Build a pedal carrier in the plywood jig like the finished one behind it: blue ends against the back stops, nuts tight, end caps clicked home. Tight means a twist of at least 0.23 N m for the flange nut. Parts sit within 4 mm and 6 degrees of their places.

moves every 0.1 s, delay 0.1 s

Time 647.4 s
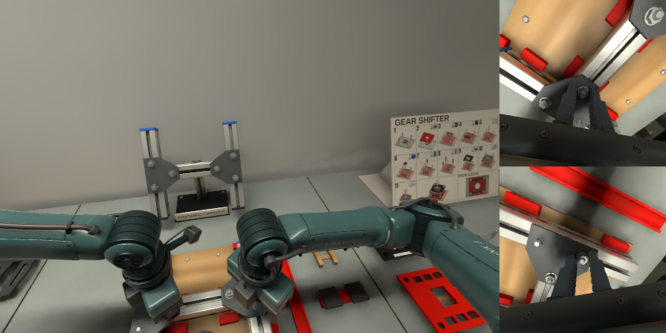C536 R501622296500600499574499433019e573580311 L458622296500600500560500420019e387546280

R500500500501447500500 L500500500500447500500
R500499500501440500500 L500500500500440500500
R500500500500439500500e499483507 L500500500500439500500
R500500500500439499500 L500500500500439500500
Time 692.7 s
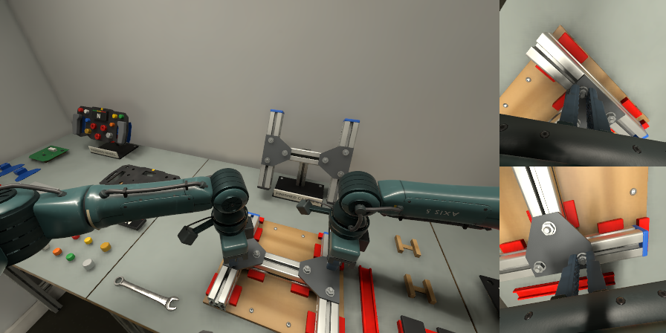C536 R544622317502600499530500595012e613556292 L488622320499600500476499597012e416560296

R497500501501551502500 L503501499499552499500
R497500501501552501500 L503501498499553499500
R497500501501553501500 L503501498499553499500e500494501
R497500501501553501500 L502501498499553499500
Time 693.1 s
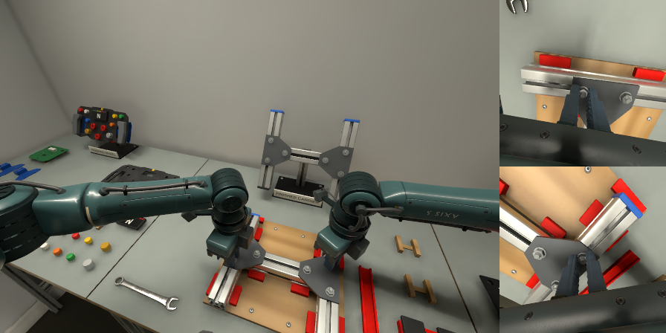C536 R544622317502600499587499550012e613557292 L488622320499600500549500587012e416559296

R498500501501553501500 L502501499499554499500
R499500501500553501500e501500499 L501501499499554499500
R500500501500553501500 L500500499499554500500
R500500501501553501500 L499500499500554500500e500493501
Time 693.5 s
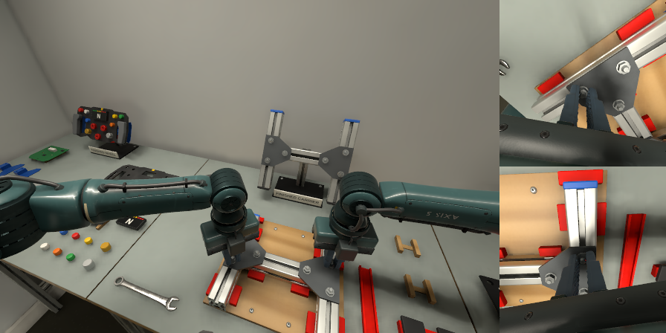C536 R544622317501600499597499477012e613559291 L487622320500600500595500530012e416557296

R500500500501554500500 L499500500500553500500
R500500500500550500500 L499500500500549500500
R500500500500533500500 L499500500500533500500
R500500500500514500500
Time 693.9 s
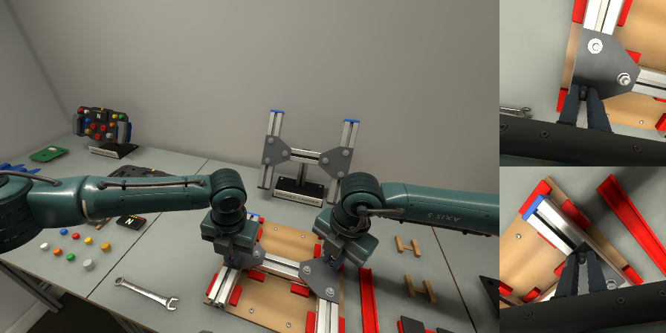C536 R544622317500600500565500424013e613559290 L487622320500600500595500468013e416555297

R500500500 L500500500500503500500
hold
R500500500500501500510 L500500500500501500510
hold
hold
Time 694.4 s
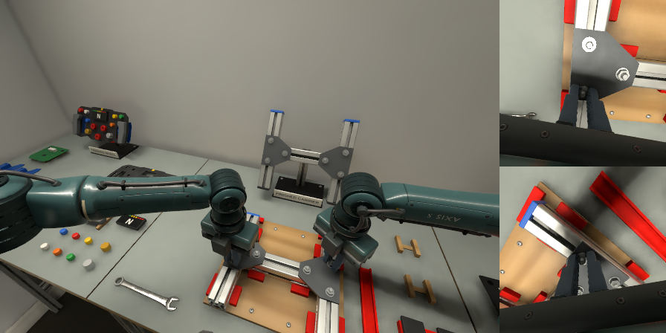C536 R544623317500600500555500417013e613560290 L487622320500600500590500457014e416555297

hold
R500499500 L500499500
R500494500 L500495500
R500488500 L500489500
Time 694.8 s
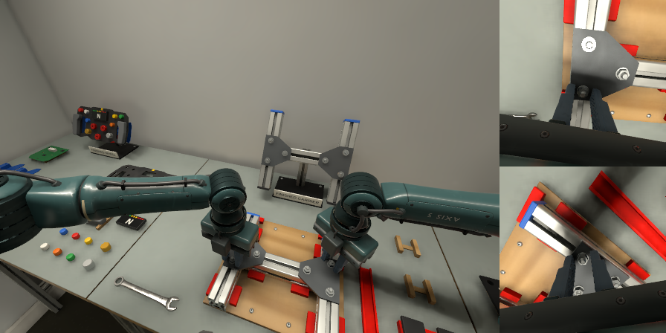C536 R544622317500600500555500416023e613560290 L487622319500600500590500456024e416555297

R500484500 L500484500
R500484500 L500484500
R500490500 L500489500
hold
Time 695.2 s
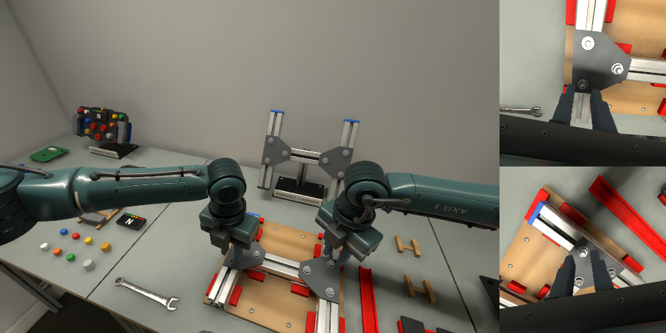C536 R544616318500600500555500416023e614558290 L487616320500600500590500456024e415552297

R500500500
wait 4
L500501501
hold
hold
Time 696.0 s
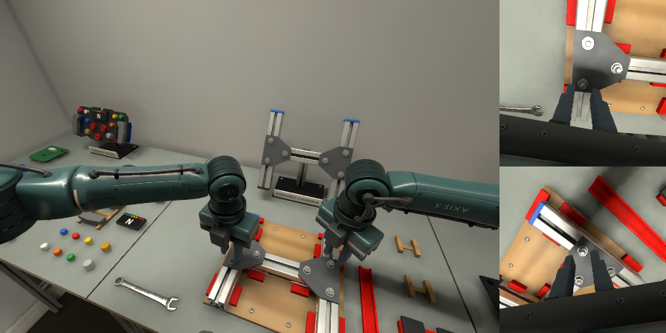C536 R544616317500600500555500416023e614558290 L487615320500600500590500456024e415551297

hold
B498501496
B493503486
B485505472
B477508457
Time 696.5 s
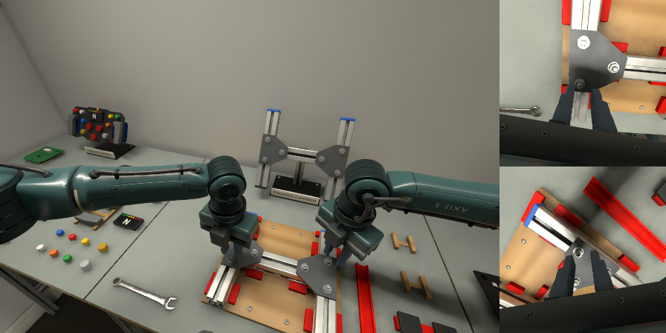C536 R544616317501600500555499416023e613558292 L487616320500600500590500456024e415551296

B471512445
B466515435
B462516428
B461517424
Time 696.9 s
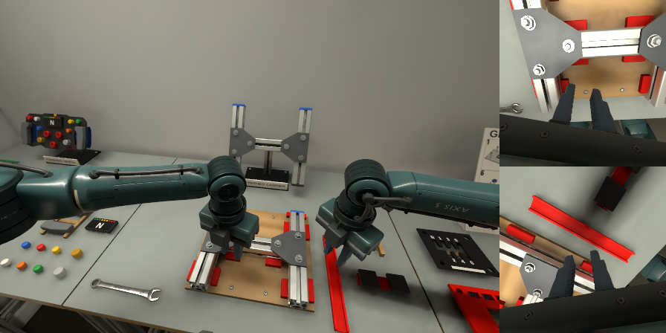C536 R544616317500600500555500416023e614558290 L487615320500600500590500456024e415551297

B461517424
B463516428
B466514435
B471512444
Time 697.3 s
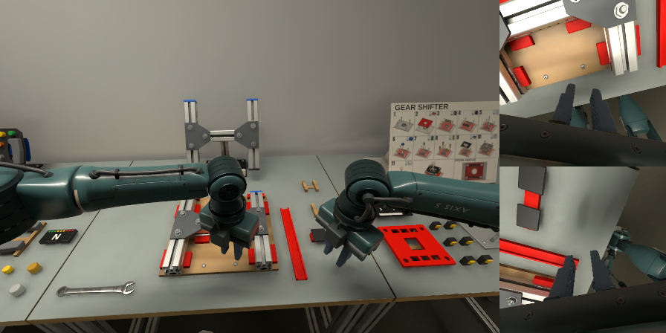C536 R544616318500600500555500416023e614558290 L487615320500600500590500456024e415551297

B477509456
B484506470
B492503485
hold
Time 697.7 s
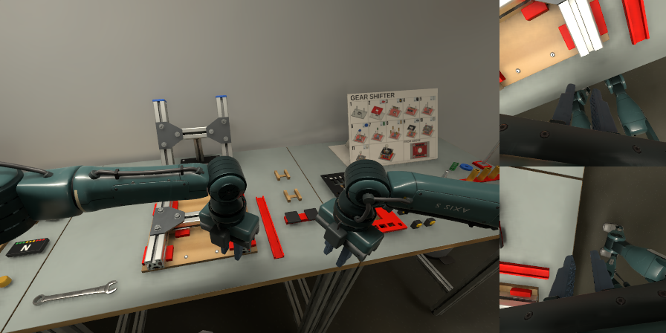C536 R544616318500600500555500416023e613558292 L487615320500600500590500456024e415551297

hold
hold
hold
R501501507502488497536 L487498495500499500500
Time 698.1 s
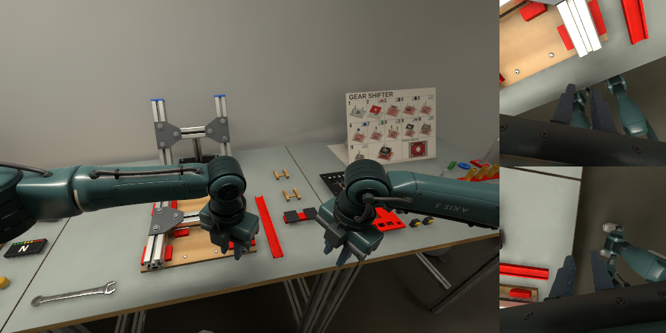C536 R544616317500600500555500416023e614558290 L487615320500600500590500456024e415551297

R501503516505474494500 L472496491500497500500
R501504524508460492500 L456494487500496500500
R501505528511452492500 L447493483500495500500
R502506531514448494500 L442493481500494500500
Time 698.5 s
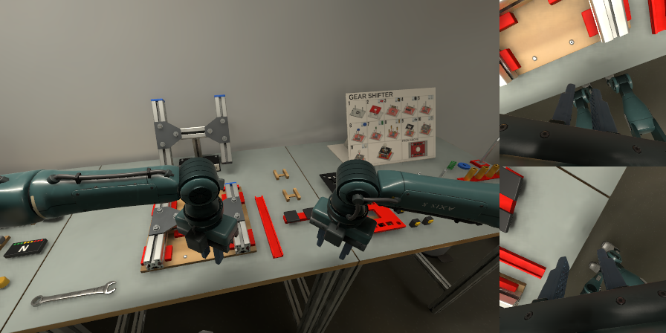C536 R545617325507599509584500446047e612558293 L474614316500600500592500460024e405551293

R502506531516447496500 L441492480500494500500e449492462
R503505532516446499500 L440492480499495500500e453490458
R503505531515447502500 L442493481499495500500
R503505528513452505500 L447494483499495501500
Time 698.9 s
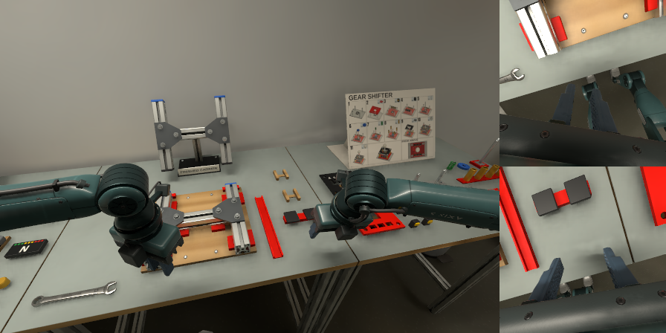C536 R546620338494595532598500520059e615557289 L449610308501600500595499468024e384547277

R502504525512458506500e512492482 L453493485500495501500
R502504522510462506500e507492490 L458495486500496501500
R501503521508465507500 L462495487499497500500
R501503520506468507500 L465496489499497500500
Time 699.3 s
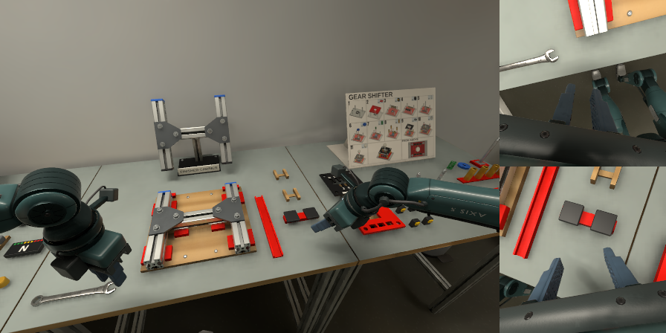C536 R546622348466588533570501571059e620554282 L430608301500600500597500474024e370546258

R502503519505469507500 L466495490500497500500
R501503518504469508500 L466496489500497501500
R500502519504468509500e485520517 L465496488500496501500
R500503518503467509500e478529522 L465496489499496500500
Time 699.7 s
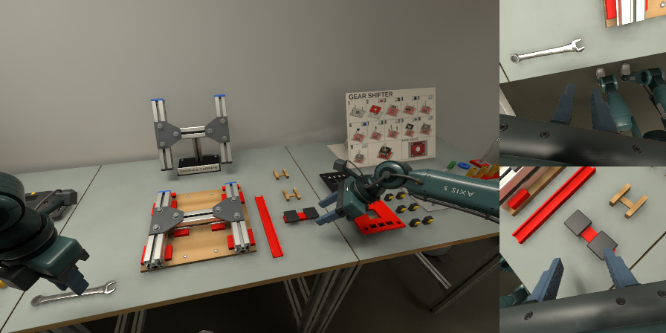C536 R547623355447582520538502593059e618556285 L417606297500600500597500478024e365545243

R501504517502468509500 L466495490499497500500
R502504518501469509500 L468496490500497500500
R501502515501476507500 L475497492
R500501507500487504500 L487499495
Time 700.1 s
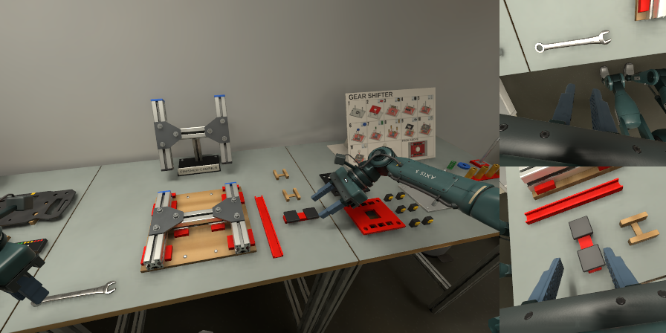C536 R547625363432572490488502599059e606567296 L402604292500600500599500483024e362545229

hold
hold
hold
hold
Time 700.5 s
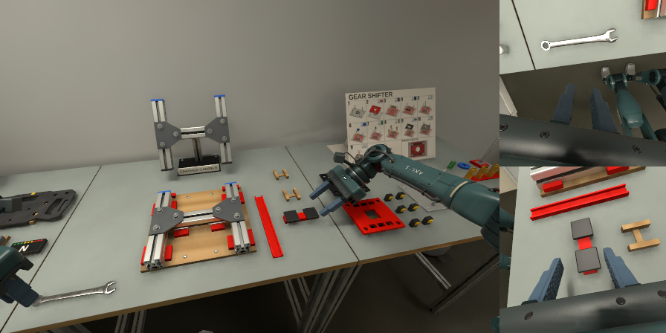C536 R547625364431571486481501598059e600569301 L400604292500600500599500483024e362545226

R495507501
R490514501501499499500
R490518500
R493516500
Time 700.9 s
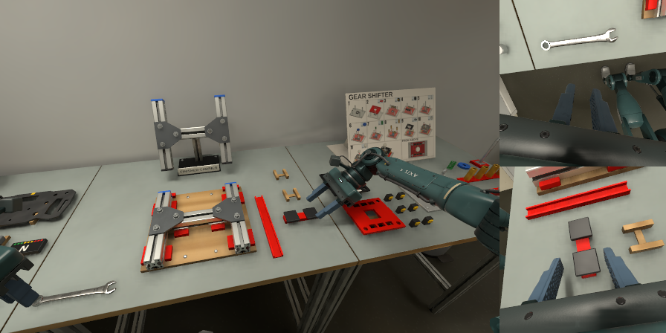C536 R545628364432571486480501598059e599570301 L400604292500600500599500483024e362545226

R497511500
R499506500
hold
R500500500
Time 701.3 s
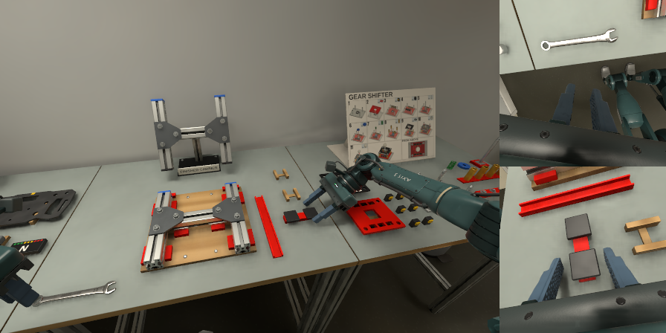C536 R544633364432572486480501598059e597572302 L400604292500600500599500483024e362545226

R500499500500500500460
R500499500500500500460
R500500500500500500460
R500500500500500500460
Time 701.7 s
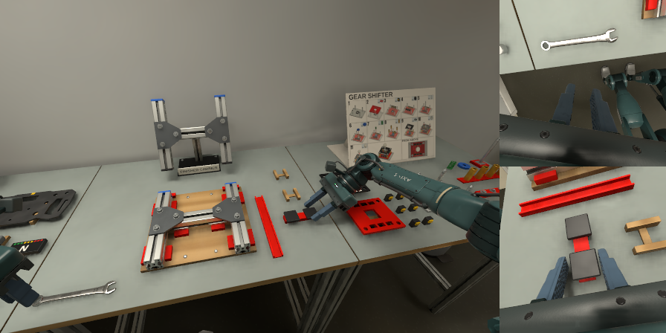C536 R544632364432572486480501598040e597572302 L400604292500600500599500483024e362545226

R500500500500500500490
R500500500500500500490
R500500500500500500490
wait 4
R500492500
R499484500
R495473497500498498500
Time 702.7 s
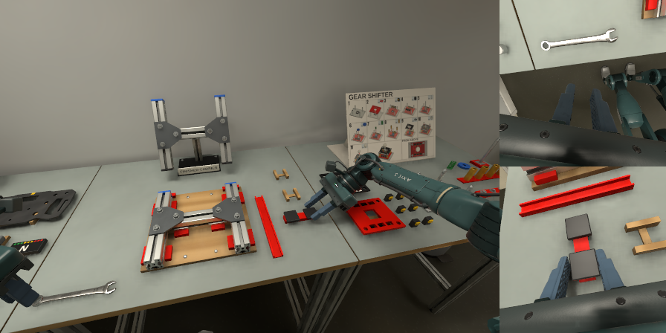C536 R544631364432572486480501598038e597572302 L400604292500600500599500483024e362545226

R487468493501494495500
R471469485504487488500
R456477476506480481500
R446487471509476478500
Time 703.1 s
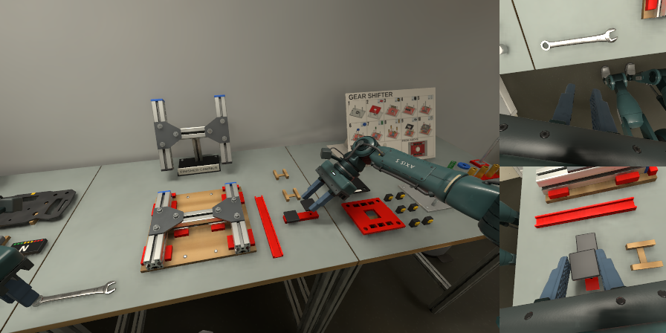C536 R538620361439577482472500596038e599566303 L400604292500600500599500483024e362545226

R444495470511476478500
R444501470513476479500
R444503471515476480500
R444504470517475482500
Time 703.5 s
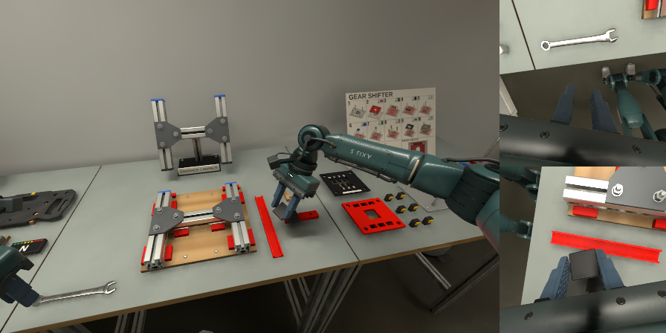C536 R515616349474594480441501580038e587560312 L400604292500600500599500483024e362545226

R444503470518475484500
R444503470520476486500
R444503470521476487500
R443503470523475489500
